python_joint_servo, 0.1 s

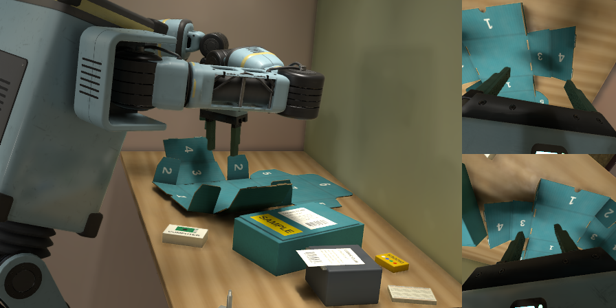R joints 106 25 -88 110 83 -91 71, 429 -59 966, 6 1 -100, -24 97 0, 60. L joints 112 29 -94 81 94 -89 21, 554 169 972, -6 1 -100, 51 86 -2, 110. Torso joints 455. Base. Camera -708 -1408 1444, 63 73 -27, 77 -64 7
right.servo_j([1.841, 0.434, -1.528, 1.920, 1.441, -1.586, 1.245])
right.gripper.move(0.060)
left.servo_j([1.953, 0.512, -1.644, 1.415, 1.640, -1.554, 0.360])
left.gripper.move(0.110)
torso.move(0.455)
base.move(0.000, 0.000, 0.000)

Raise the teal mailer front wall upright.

right.servo_j([1.846, 0.380, -1.562, 1.951, 1.420, -1.585, 1.183])
left.servo_j([1.947, 0.445, -1.657, 1.322, 1.615, -1.575, 0.171])
